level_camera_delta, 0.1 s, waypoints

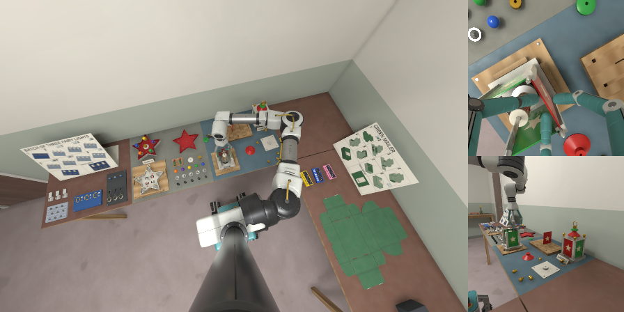R -80 1002 440, -1 100 8, 70 -5 72, 23, tips 0 -18 199, 15 9 199, -15 9 199. Base. Camera 1156, 0 93 36, 100 0 0

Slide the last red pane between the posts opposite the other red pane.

R505483521499499501501t500500500i501500500m499500500 B500500500
